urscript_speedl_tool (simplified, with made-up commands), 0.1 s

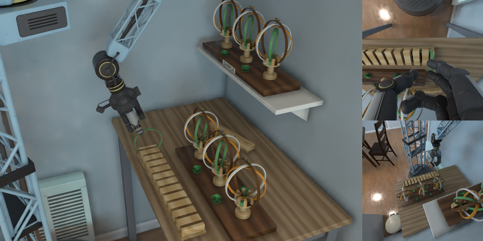R -165 779 1257, 33 94 10, -31 1 95, 17, tips 0 -21 176, 30 18 178, 0 19 178, -30 -25 119. Base. Camera 949, 0 51 86, 100 0 0

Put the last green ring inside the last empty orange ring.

speedl(in_tool([0.053, 0.076, 0.037, -0.03, -0.11, -0.16]), a=5)
rq_move(227)
set_thumb([0.000, 0.000, 0.000])
set_index([0.000, 0.000, 0.000])
set_middle([0.000, 0.000, 0.000])
set_ring([0.000, 0.000, 0.000])
set_base([0.000, 0.000, 0.00])
